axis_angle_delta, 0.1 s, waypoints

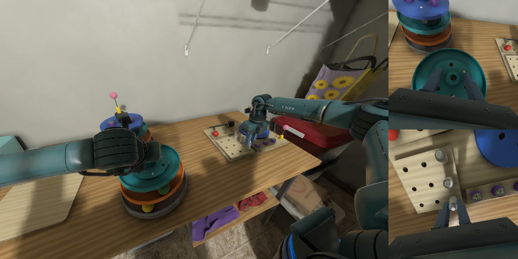R 484 -477 64, 1 1 -100, 1 -100 -1, 19. L 457 -6 166, 67 -16 -72, -23 -97 0, 54. Base. Camera 112 -33 463, 78 -31 -54, -37 -93 0

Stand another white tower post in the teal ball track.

right position: -0.5 4.3 3.1; rotation: -0.53 -0.84 -0.14 0.2; gripper: 1.4
left position: 0.0 2.0 2.6; rotation: 0.04 0.37 0.93 13.0
base: 0.0 0.0 0.0
